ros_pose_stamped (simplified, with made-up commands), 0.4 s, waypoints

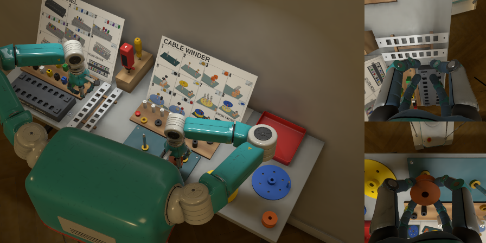R 304 -106 109, 0 0 -100, 80 60 -1, 48, tips 0 -31 123, 31 0 122, 0 31 123, -31 0 123. L 409 326 185, -1 0 -100, -84 -54 1, 28, tips 0 21 123, 21 0 123, 0 -21 123, -21 0 123. Base. Camera -544 -460 1675, 53 21 -82, 37 -93 1
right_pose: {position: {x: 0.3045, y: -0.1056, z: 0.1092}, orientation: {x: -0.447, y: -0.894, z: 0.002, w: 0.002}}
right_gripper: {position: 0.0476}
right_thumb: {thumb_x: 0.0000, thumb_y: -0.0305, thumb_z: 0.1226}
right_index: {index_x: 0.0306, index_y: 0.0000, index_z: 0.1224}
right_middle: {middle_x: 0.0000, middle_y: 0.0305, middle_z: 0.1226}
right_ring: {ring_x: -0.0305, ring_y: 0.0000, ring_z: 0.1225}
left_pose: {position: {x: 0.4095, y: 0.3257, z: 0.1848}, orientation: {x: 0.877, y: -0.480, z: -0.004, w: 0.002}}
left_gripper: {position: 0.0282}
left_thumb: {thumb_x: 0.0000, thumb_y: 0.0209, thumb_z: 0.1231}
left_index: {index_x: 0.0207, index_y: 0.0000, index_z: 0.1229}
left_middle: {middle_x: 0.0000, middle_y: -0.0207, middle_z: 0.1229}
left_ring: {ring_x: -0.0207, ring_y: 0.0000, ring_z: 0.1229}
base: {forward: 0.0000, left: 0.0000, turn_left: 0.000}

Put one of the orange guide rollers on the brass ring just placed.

right_pose: {position: {x: 0.3042, y: -0.1053, z: 0.1023}, orientation: {x: -0.450, y: -0.893, z: 0.001, w: -0.001}}
right_gripper: {position: 0.0332}
right_thumb: {thumb_x: 0.0000, thumb_y: -0.0186, thumb_z: 0.1183}
right_index: {index_x: 0.0138, index_y: 0.0000, index_z: 0.1173}
right_middle: {middle_x: 0.0000, middle_y: 0.0132, middle_z: 0.1169}
right_ring: {ring_x: -0.0133, ring_y: 0.0000, ring_z: 0.1169}
left_pose: {position: {x: 0.4095, y: 0.3256, z: 0.1849}, orientation: {x: 0.878, y: -0.478, z: -0.002, w: 0.001}}
left_gripper: {position: 0.0274}
left_thumb: {thumb_x: 0.0000, thumb_y: 0.0202, thumb_z: 0.1233}
left_index: {index_x: 0.0210, index_y: 0.0000, index_z: 0.1230}
left_middle: {middle_x: 0.0000, middle_y: -0.0210, middle_z: 0.1230}
left_ring: {ring_x: -0.0210, ring_y: 0.0000, ring_z: 0.1230}
